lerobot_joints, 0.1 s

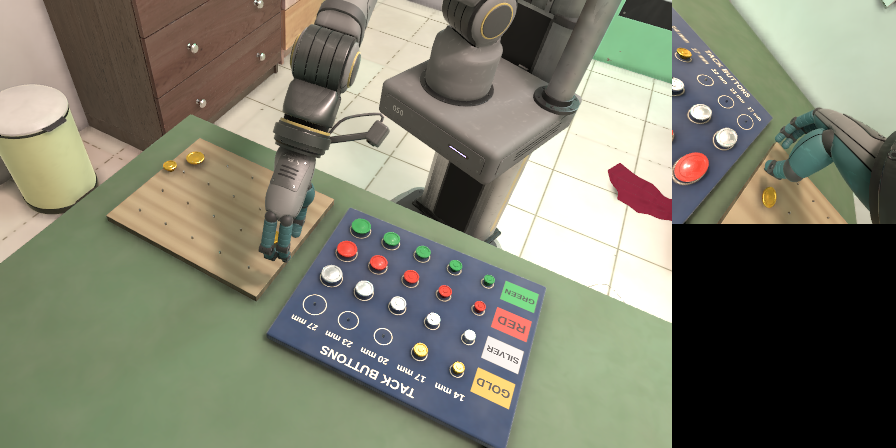R joints 16 41 44 79 -34 32 8, 620 163 67, 4 2 -100, 91 42 4, 27, tips 13 19 104, 20 59 105, 5 59 105. Torso joints 450. Base. Camera 863 470 553, -48 -45 -75, -74 66 7
{"j1.pos": 16.4, "j2.pos": 41.3, "j3.pos": 43.7, "j4.pos": 78.7, "j5.pos": -34.3, "j6.pos": 32.1, "j7.pos": 8.2, "grip.pos": 34, "thumb_x.pos": 13.0, "thumb_y.pos": 19.3, "thumb_z.pos": 104.1, "index_x.pos": 19.8, "index_y.pos": 59.0, "index_z.pos": 105.4, "middle_x.pos": 5.2, "middle_y.pos": 59.3, "middle_z.pos": 105.0, "t1.pos": 449.8, "forward.pos": 0.0, "left.pos": 0.0, "turn_left.pos": 0.0}

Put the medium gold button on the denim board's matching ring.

{"j1.pos": 27.0, "j2.pos": 42.3, "j3.pos": 47.8, "j4.pos": 79.6, "j5.pos": -30.6, "j6.pos": 32.9, "j7.pos": -1.4, "grip.pos": 34, "thumb_x.pos": 12.6, "thumb_y.pos": 19.3, "thumb_z.pos": 104.2, "index_x.pos": 19.9, "index_y.pos": 58.7, "index_z.pos": 105.4, "middle_x.pos": 6.0, "middle_y.pos": 59.5, "middle_z.pos": 104.9, "t1.pos": 449.7, "forward.pos": -0.2, "left.pos": 0.1, "turn_left.pos": 0.0}
